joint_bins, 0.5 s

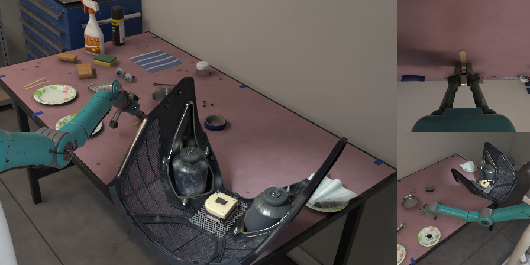R joints -35 50 44 -19 -56 28, 1084 467 19, 66 13 -74, -20 98 0, 9. Camera 173 -936 1035, 55 63 -55, 77 -63 4

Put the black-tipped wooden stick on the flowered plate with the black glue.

126 122 147 129 115 125 17
